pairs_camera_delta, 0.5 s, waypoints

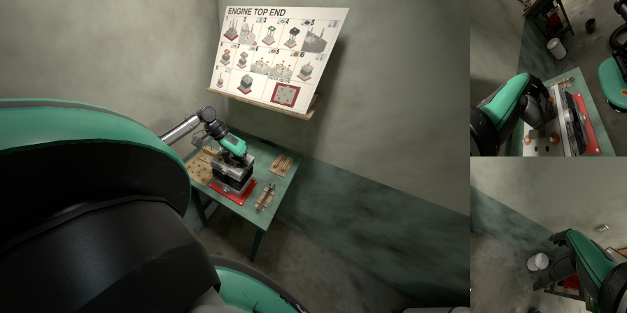R 577 178 26, 1 70 71, 68 -52 51, 96, tips 15 -12 123, 21 106 124, 4 106 125, -13 107 122, -28 104 102. L 1 38 603, 0 70 72, -94 -23 23, 2, tips 17 -34 105, 18 -58 108, 7 -45 63, -10 -42 56, -22 -42 51. Base. Head 43 45. Camera 641, -1 -70 -71

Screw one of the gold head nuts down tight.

R: position x=+0 y=+0 z=+0 | L: position x=+1 y=+2 z=-2 rotation rx=+0.0 ry=+34.4 rz=+34.2 grip=-2 thumb thumb_x=+1 thumb_y=-4 thumb_z=-2 index index_x=+1 index_y=+7 index_z=-4 middle middle_x=+0 middle_y=+0 middle_z=+0 ring ring_x=+0 ring_y=+0 ring_z=+1 little little_x=+0 little_y=+0 little_z=+0 | base forward=+0 left=+0 turn_left=+0.0
